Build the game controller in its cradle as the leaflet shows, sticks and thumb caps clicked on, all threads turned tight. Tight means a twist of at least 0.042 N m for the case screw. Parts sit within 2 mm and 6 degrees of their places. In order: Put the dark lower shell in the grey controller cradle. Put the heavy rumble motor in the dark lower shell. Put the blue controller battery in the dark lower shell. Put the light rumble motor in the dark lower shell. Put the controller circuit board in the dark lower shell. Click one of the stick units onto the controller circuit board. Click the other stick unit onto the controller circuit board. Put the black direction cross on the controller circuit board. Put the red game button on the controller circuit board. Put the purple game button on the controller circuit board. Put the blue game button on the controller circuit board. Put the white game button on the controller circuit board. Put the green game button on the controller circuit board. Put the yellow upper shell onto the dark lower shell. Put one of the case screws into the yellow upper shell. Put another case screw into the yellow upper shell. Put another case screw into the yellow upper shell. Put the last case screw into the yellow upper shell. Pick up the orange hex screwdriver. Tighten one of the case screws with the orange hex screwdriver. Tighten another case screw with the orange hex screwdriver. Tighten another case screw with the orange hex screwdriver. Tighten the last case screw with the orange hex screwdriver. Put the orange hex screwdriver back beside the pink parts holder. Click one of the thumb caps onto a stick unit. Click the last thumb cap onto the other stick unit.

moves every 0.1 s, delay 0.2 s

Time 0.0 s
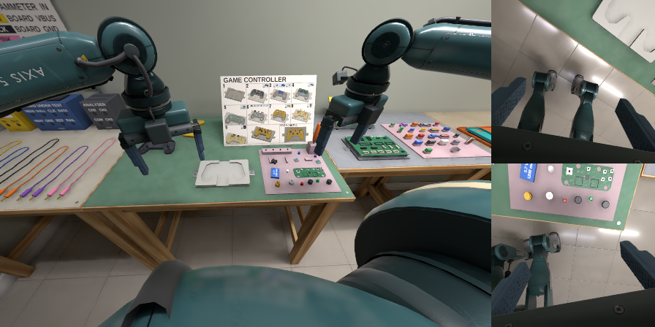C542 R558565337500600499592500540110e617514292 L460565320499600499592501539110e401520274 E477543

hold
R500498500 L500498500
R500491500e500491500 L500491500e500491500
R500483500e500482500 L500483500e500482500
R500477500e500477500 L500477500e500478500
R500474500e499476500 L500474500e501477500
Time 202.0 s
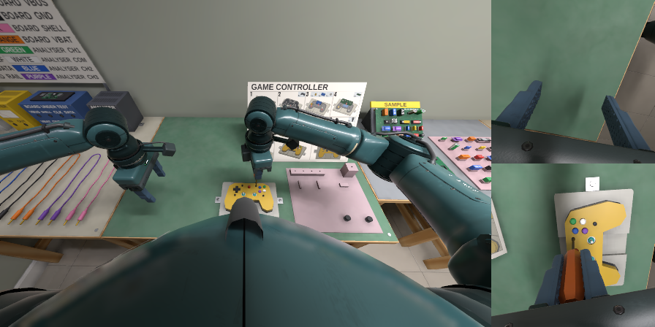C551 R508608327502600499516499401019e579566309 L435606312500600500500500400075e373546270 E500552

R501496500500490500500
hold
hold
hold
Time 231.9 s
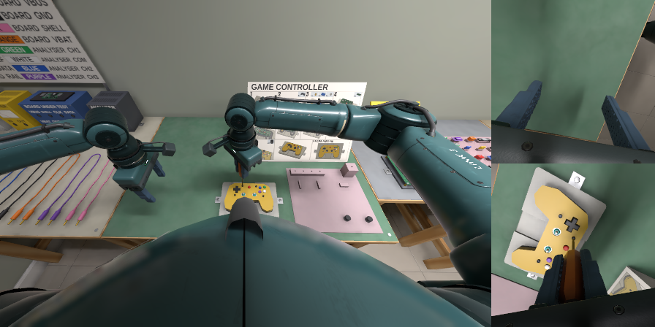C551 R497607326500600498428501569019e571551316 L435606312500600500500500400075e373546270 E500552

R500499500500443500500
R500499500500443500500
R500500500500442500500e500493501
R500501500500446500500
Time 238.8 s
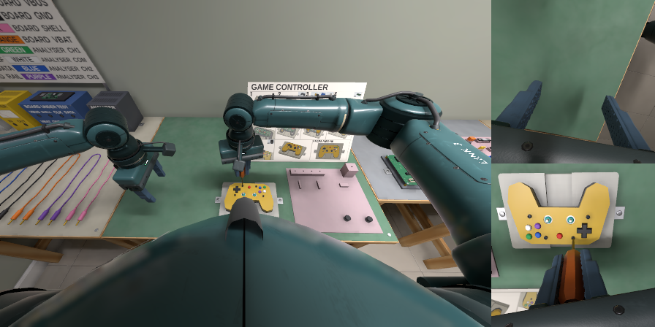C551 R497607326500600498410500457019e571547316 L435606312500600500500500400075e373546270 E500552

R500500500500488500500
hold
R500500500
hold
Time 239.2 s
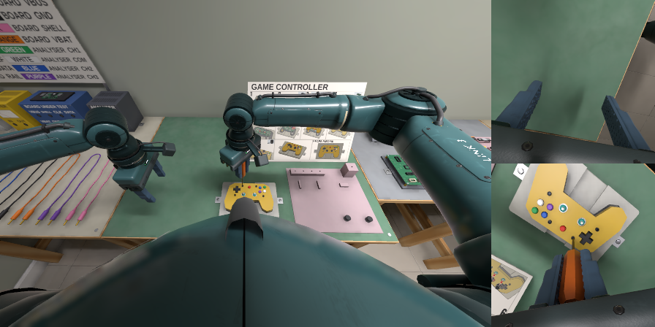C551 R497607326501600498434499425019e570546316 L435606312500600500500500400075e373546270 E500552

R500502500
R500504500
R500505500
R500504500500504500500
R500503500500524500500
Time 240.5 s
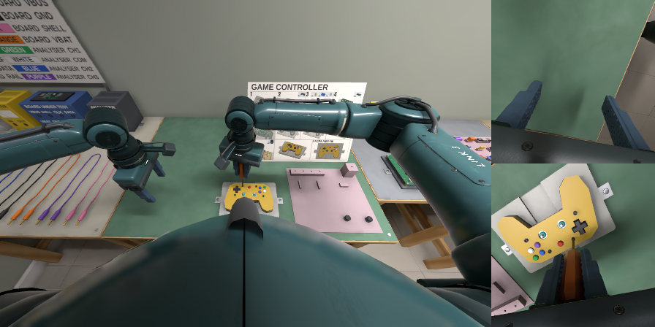C551 R497608326500600498408500539019e571551316 L435606312500600500500500400075e373546270 E500552

R500502500499560500500
R500502500499560500500
R500502500500560500500
R500502500500559500500e501507498
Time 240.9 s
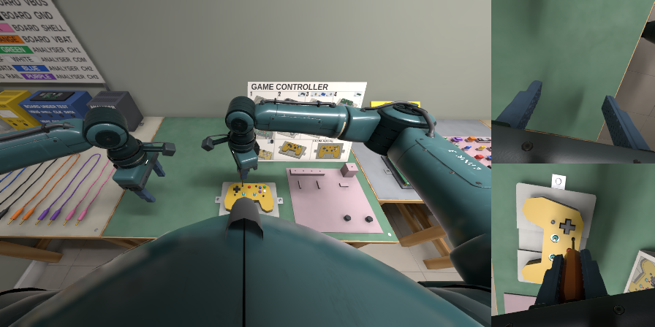C551 R497608326499600499473501596019e571553315 L435606312500600500500500400075e373546270 E500552

R501502500500559501500
R501502500500560501500
R500502500500560500500
R500502500499560500500e497508498
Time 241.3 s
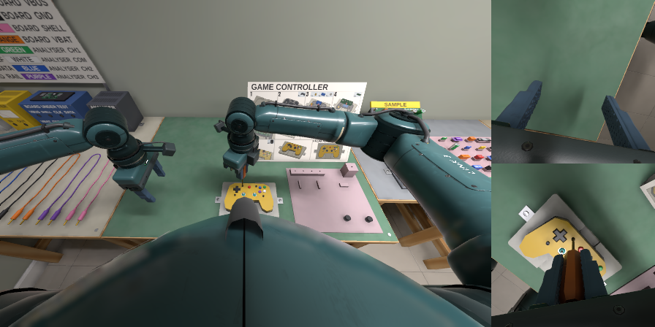C551 R497608326499600500558500581019e571556314 L435606312500600500500500400075e373546270 E500552

R500502500499560500500
R500502500500560500500
R500502500500559500500
R501502500500560500500
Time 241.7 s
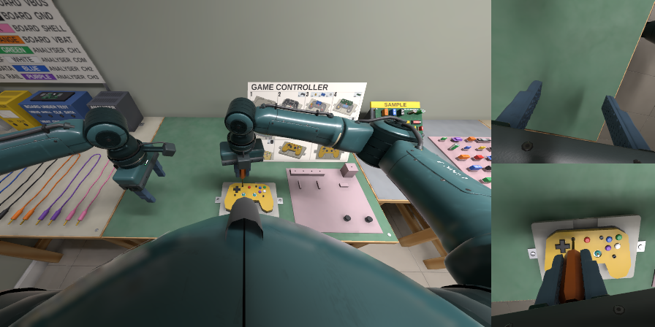C551 R497608326500600500600500505019e570560313 L435606312500600500500500400075e373546270 E500552

R501502500500560500500e498511496
R501502500500560500500
R501502500500556500500
R501502500500535500500
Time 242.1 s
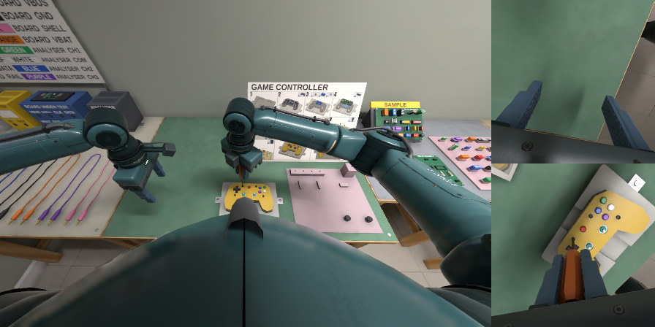C551 R497608326501600500566500425019e569566312 L435606312500600500500500400075e373546270 E500552

hold
R500499500500495500500
R500497500500487500500
R500496500500490500500
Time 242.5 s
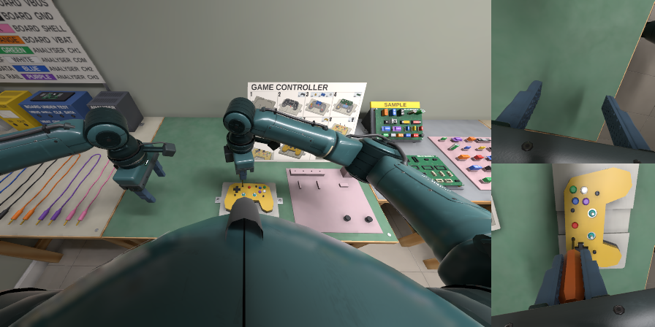C551 R497608326501600500520500402019e568569310 L435606312500600500500500400075e373546270 E500552

hold
hold
hold
R500499500500476500500e502491504
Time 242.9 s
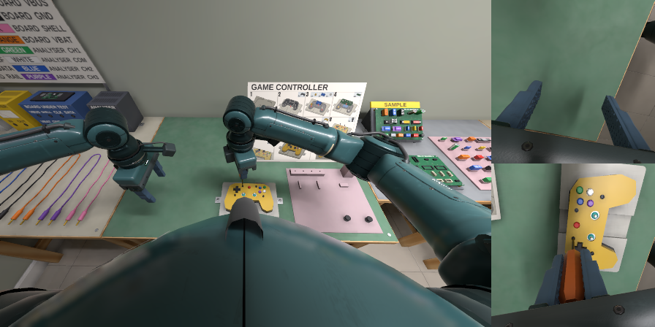C551 R497607326501600500532500405019e568568311 L435606312500600500500500400075e373546270 E500552

R500499500500451500500
R500499501500443500500
R500499500500443500500
R500499500500443500500
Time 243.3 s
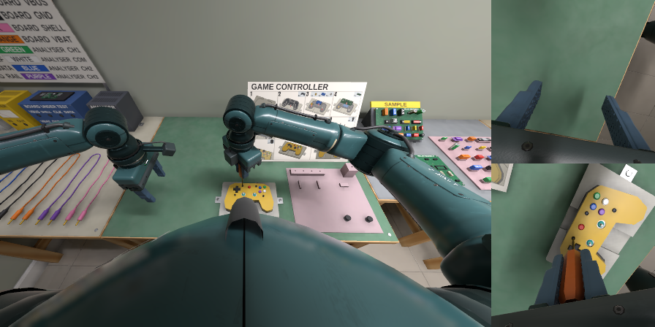C551 R497607326501600500571500430019e569565312 L435606312500600500500500400075e373546270 E500552

R500500500500443500500e503488503
R499500500500443500500
R500500500500442500500
R500500500500442500500
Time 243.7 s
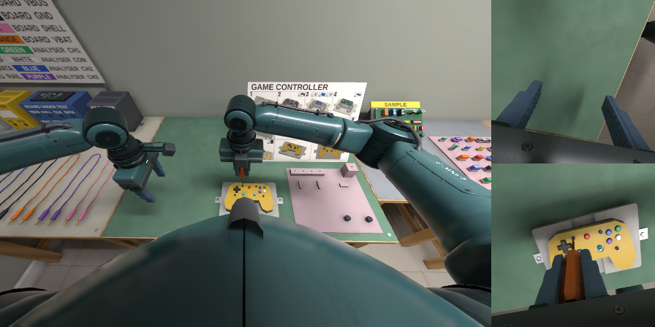C551 R497607326500600501600500509019e570561313 L435606312500600500500500400075e373546270 E500552

R500500500500443500500
R500499500500442500500
R500500500500442500500e500489503
R500500500500443500500
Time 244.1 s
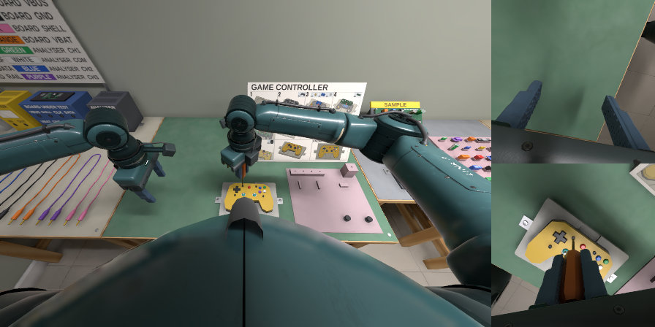C551 R497607326499600500557501582019e571557314 L435606312500600500500500400075e373546270 E500552

R500500500500443500500
R500499500500442500500
R500500500500442500500
R500500500500443500500
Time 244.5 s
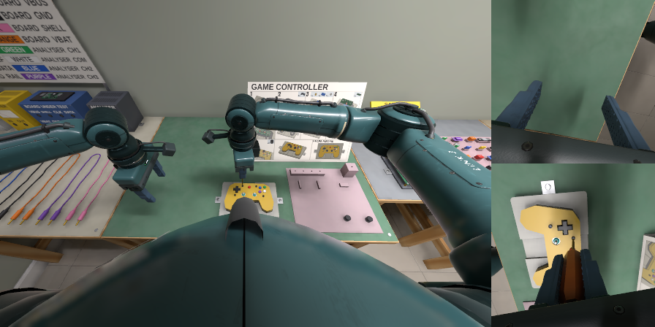C551 R497607326499600499474501596019e571553315 L435606312500600500500500400075e373546270 E500552

R500499500500443501500
R500499500500442501500e499490502
R500500500500442500500
R500500500501442500500
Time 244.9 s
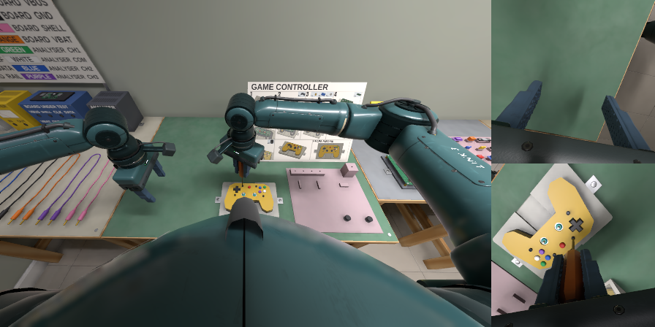C551 R497607326499600498409500542019e571551316 L435606312500600500500500400075e373546270 E500552

R500500499500443500500
R500500500500443500500
R500500500500446500500
R500499500500466500500
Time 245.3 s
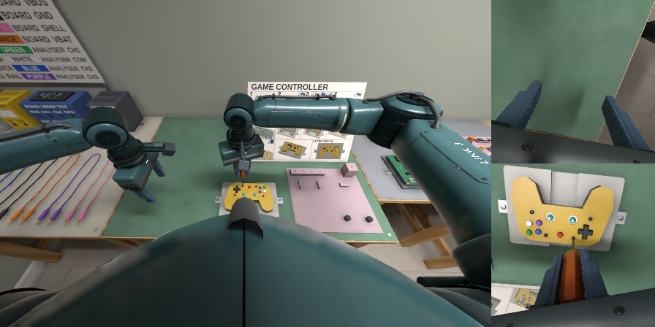C551 R497607326501600498409500458019e570548316 L435606312500600500500500400075e373546270 E500552

hold
R500500500
R500500500500500500500
hold
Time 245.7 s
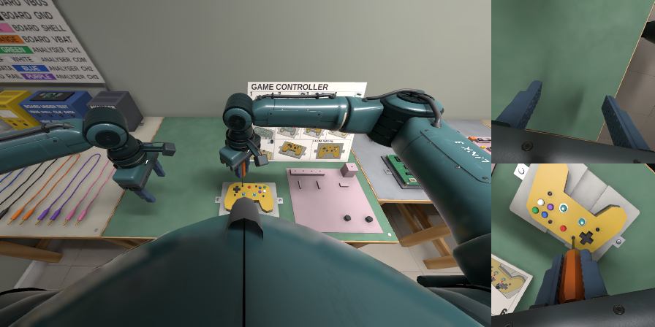C551 R497607326501600498434500425019e570547316 L435606312500600500500500400075e373546270 E500552

R500500500
R500502500
R500504500
R500505500
R500505500500504500500
R500503500500523500500
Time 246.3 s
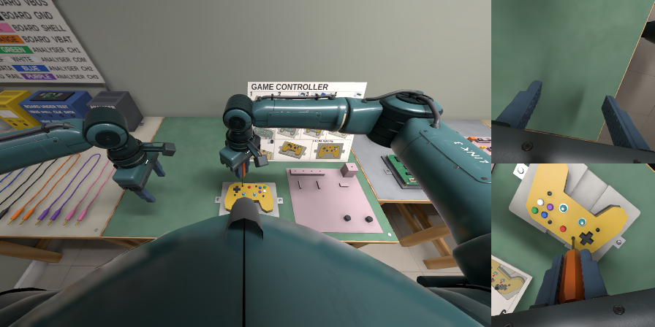C551 R497607326501600498434500425019e570548316 L435606312500600500500500400075e373546270 E500552

R501502500500543500500e503502499
R501502500500553501500
R501502500500555500500
R500502500500555499500
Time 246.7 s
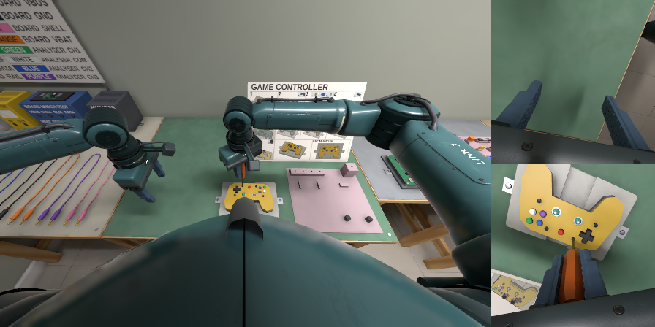C551 R497608326501600498413500451019e570549316 L435606312500600500500500400075e373546270 E500552

R500502500500555500500e501505499
R500502500500555500500
R500502500499555500500
R500502500499556500500
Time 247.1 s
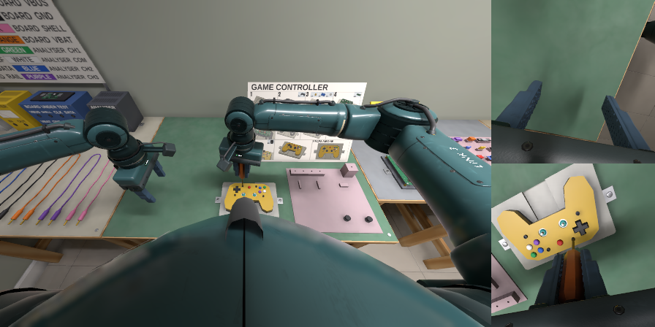C551 R497608326500600498405500530019e571551316 L435606312500600500500500400075e373546270 E500552

R500502500500556500500e500505499
R500502500500555500500
R500502500499555500500
R500502500499556500500
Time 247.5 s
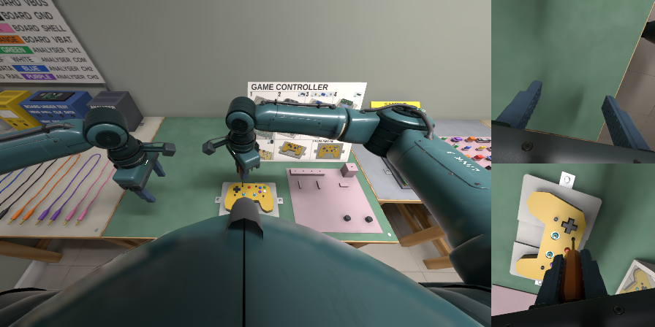C551 R497608326499600499458501591019e571553315 L435606312500600500500500400075e373546270 E500552

R500502500500556500500
R501502500500555500500
R501502500500555500500e500507498
R501502500500555500500
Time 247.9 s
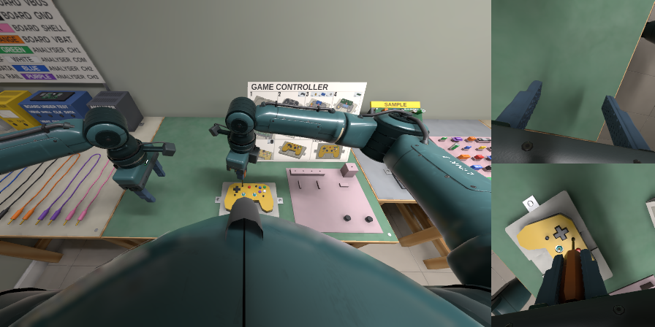C551 R497608326499600500539501592019e571557314 L435606312500600500500500400075e373546270 E500552

R500502500500555500500
R500502500500556500500
R500502500500556500500e498509497
R501502500500556500500
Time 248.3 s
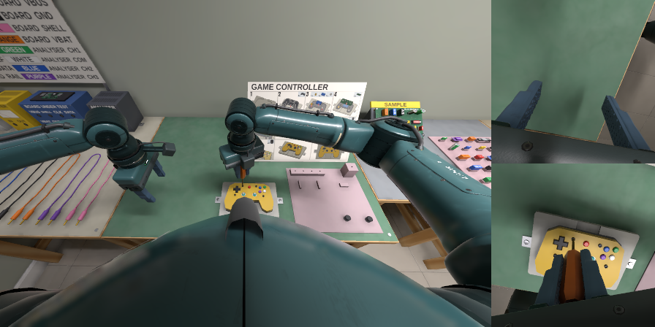C551 R497608326500600501594500535019e571560313 L435606312500600500500500400075e373546270 E500552

R501502500500556501500
R501502500500557501500
R500502500499554500500e499501500
R500502500499534500500
